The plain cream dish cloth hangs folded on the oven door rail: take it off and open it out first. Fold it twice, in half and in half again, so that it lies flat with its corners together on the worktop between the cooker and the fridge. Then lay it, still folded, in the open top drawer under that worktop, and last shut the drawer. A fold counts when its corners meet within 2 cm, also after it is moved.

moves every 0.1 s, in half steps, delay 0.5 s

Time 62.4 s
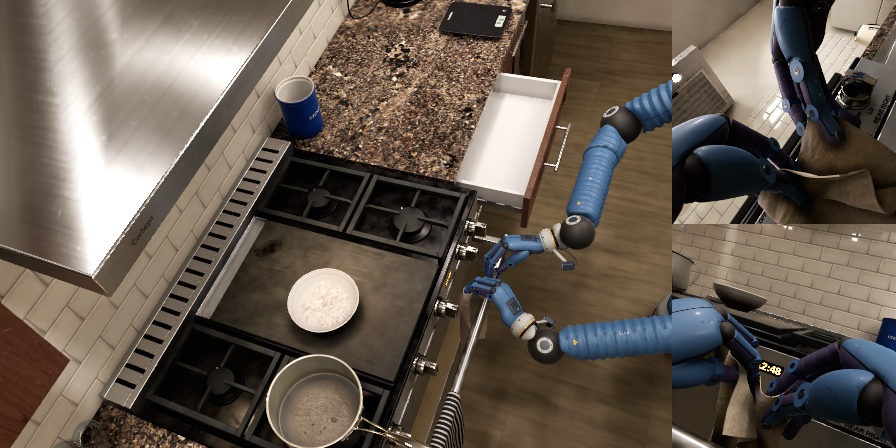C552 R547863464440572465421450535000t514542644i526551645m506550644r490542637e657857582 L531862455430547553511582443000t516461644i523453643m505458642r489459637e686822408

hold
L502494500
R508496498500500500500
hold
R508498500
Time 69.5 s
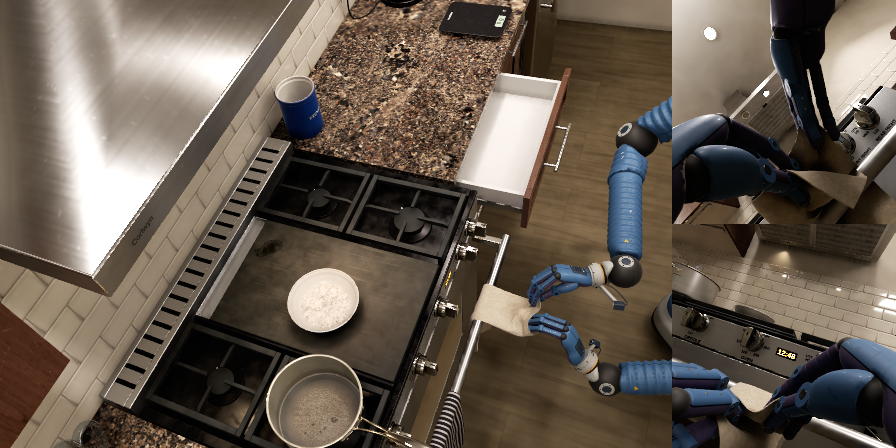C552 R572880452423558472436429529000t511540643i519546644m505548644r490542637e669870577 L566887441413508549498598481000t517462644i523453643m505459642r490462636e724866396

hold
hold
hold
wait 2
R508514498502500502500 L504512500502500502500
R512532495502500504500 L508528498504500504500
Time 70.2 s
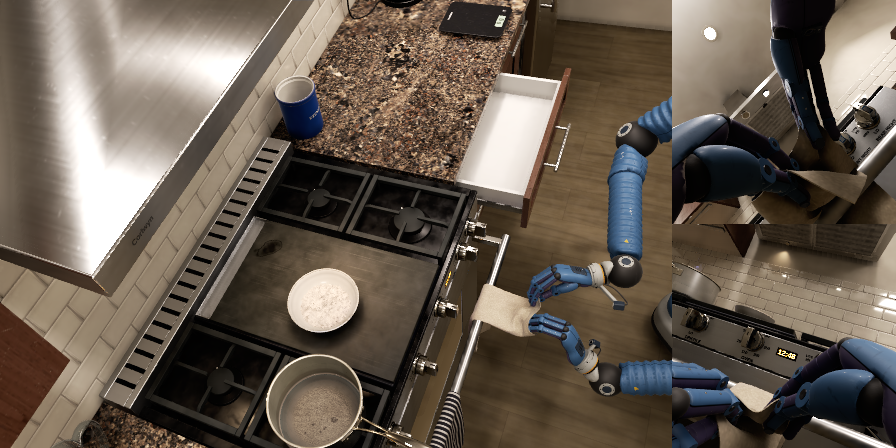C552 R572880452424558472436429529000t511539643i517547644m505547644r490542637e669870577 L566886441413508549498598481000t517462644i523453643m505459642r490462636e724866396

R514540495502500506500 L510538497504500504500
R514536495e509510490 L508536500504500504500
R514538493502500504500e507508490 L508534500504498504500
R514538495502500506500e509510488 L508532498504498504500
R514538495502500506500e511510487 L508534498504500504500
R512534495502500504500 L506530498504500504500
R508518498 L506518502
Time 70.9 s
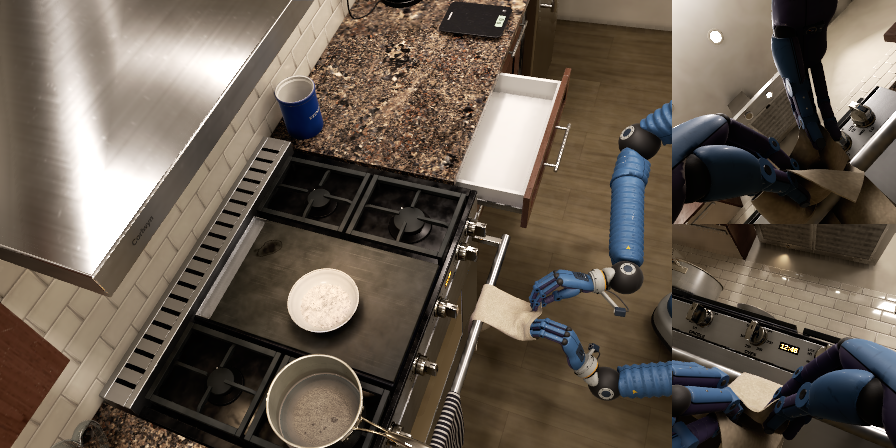C552 R574887451422556473438427528000t511539643i517547644m505547644r490542637e671872576 L567893440413505549496598483000t517462644i523453643m505459642r490462636e723867399

R506506500500500502500
hold
R502496498
L502496498
hold
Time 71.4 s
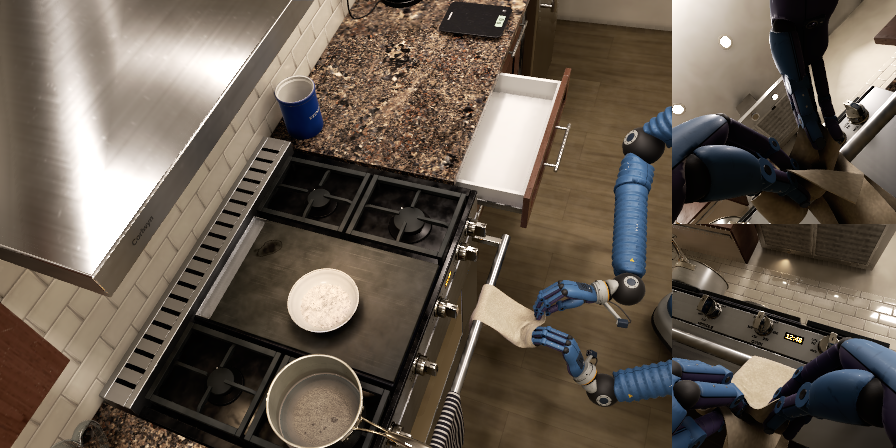C552 R577897450420554474441424526000t511539643i517547644m505547644r490542637e674875574 L568903440413500549493599487000t517462644i523453643m505459642r490462636e717867409

hold
hold
L504494500
hold
hold
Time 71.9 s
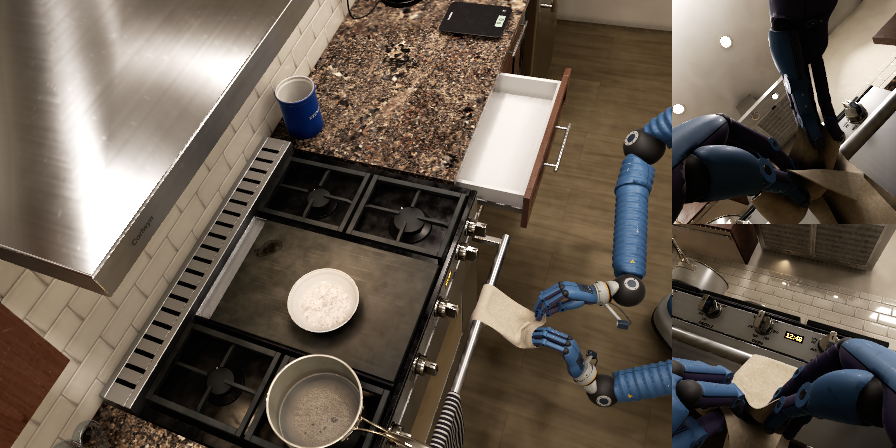C552 R577898450419553474441424526000t511539643i517547644m505547644r490542637e675875574 L568903440413500549493599487000t517462644i523453643m505459642r490462636e717867410

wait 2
R504496500 L506496500
R506498498 L508498498
Rt506517498i502487493m501493495r499505500 Lt500484497i498509494m501500498r500494501
Rt505497501i504502497m501505497r500509499 Lt499503500i500495499m501488500r500491500
Rt503484502i503512499m501510499r500515500 Lt498516501i500488499m501484501r500478502
Rt503479502i502514499m500512498r500510500 Lt497520501i499489499m500485501r500483501
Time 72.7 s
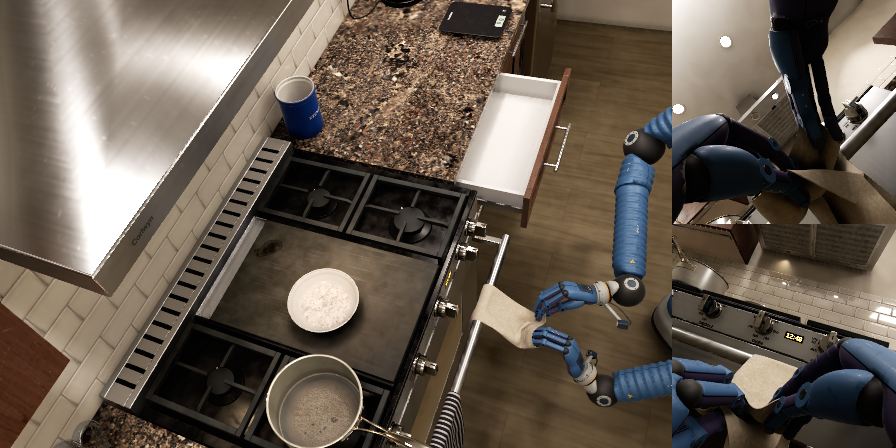C552 R577898450419553474441424526000t511539643i517547644m505547644r490542637e675875574 L568903440413500549493599487000t517462644i523453643m505459642r490462636e717867410

Rt501483501i502512500r500511501 Lm500488500r500489501
Rt500494500i501504500 Lt500505500i500497500m500494500r500496500
Rt500500499m500501500r500504500 Lm500498500
R506496502t500501500r500502500 L506496500t500501500i500498500m500498500r500497500
R524490507 L521498489
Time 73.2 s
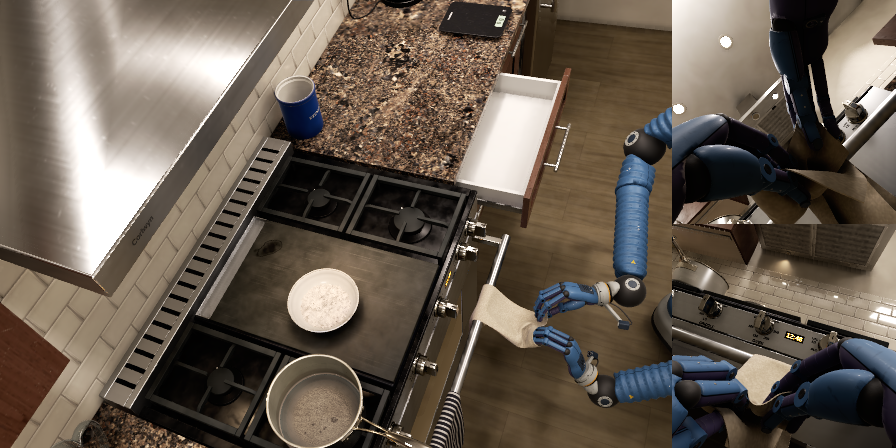C552 R578898450419553474441424526002t514535644i522552642m506553642r490552637e675875574 L569903439413500549493599487003t516465644i523447642m506449641r490450636e717867409

R543482510t500498500i500501500m500501500 L537502478t500502500i500498500r500498500
R553480513r500501500e513506523 L545504472t500503500i500497500m500498500r500497500
R551478513t500498500i500502500m500502500r500501500e511504523 L543502472i500498500
R545474516r500501500e509504522 L538498468500502498500t500503500i500497500m500497500r500497500
R537464516502500500500 L530492464498504492500r500498500
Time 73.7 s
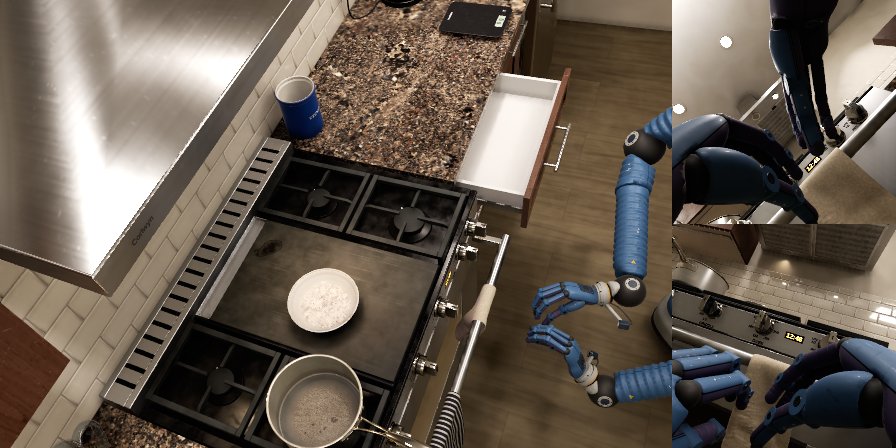C552 R578898450419553474441424526025t515522644i523562643m506562642r490562637e675875574 L569903439413500549493599487027t515479645i523438642m506438642r490438637e718867409

R517440521504502502500 L518478451493506480500
R501416524504504504500e483482517 L505464440488508471500
R493406526506506506500e475476515 L499456434486510467500
R491404526506506506500e475476513 L497456436486510465500
R489406529506506504500e475476513 L495456436484510463500
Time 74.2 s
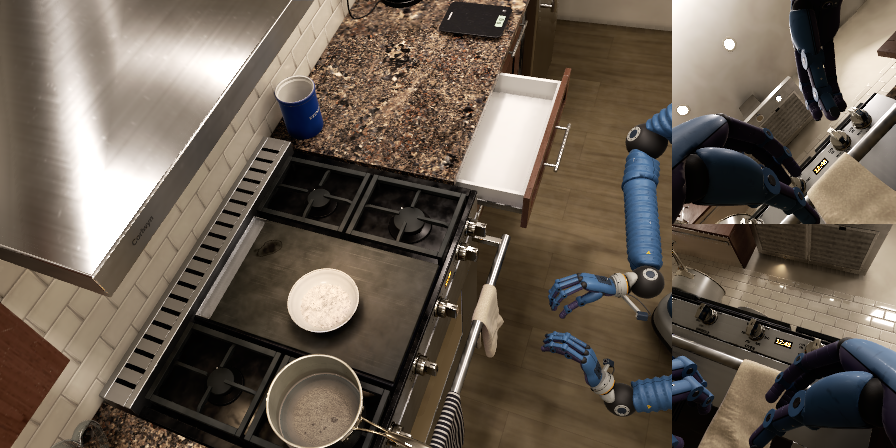C552 R590893453419553474441424526029t515519645i523564643m506564642r490564638e679877581 L579905432413501549494599487034t515483645i523434642m506434642r489433637e730872399

R489404529506506504500e473474511 L495454436484510463500
R489404529506506506500e473474511 L493454436486510465500
R491412526504504506500e474476509 L493460442488508467500
R497442516 L496472464491506478500
R500478508 L501486488
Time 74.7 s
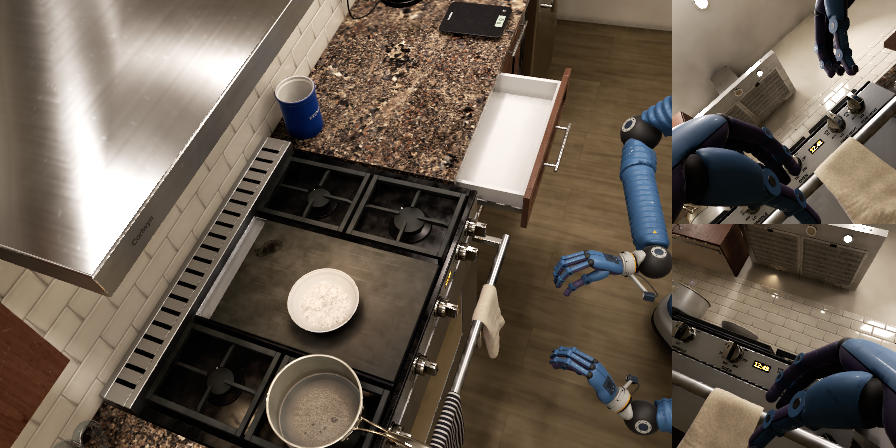C552 R591875459417552479444421525030t515519645i523564643m506564642r490564638e675873586 L581899419419525553515596478037t515484645i523433642m506433642r489432637e738863374

hold
hold
R500496502502500500500
hold
L500496504
